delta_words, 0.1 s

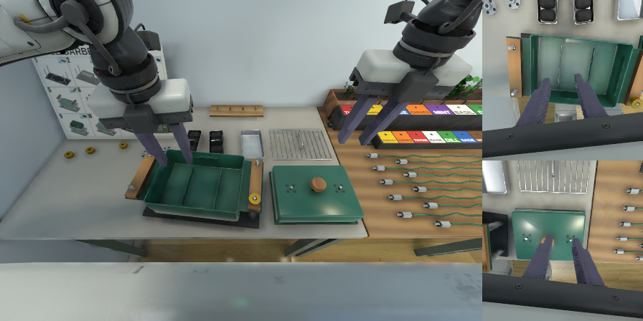R 248 280 258, 0 100 0, 99 0 -11, 36. L -142 304 219, 0 100 0, 99 0 13, 44. Base. Head 0 55. Camera 1294, 0 82 57, 100 0 0

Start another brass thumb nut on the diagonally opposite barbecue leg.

R right 0 tipaway 0 L left 55 down 5 away 23 ccw 16 B500500500
